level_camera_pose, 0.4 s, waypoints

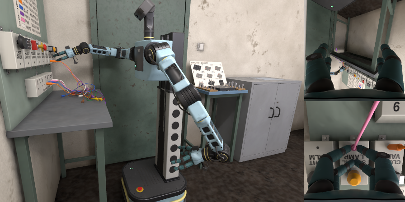R -712 12 1325, -87 37 -32, 34 0 -94, 8, tips 19 -13 129, 19 11 129, -19 5 127, -19 -5 127. L 150 496 806, -83 39 41, -39 12 -91, 112, tips 19 66 131, 19 -66 131, -19 -66 131, -19 66 131. Base. Camera 1101, 1 24 97, 100 -2 0
R322503581413537468534500406008t500500500i500500500m500500500r500500500 L537624451417539541461512409112t500500500i500500500m500500500r500500500 B500500500

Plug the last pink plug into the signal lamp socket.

R322503581413537468534500406014t500496500i500504500m500504500r500496500
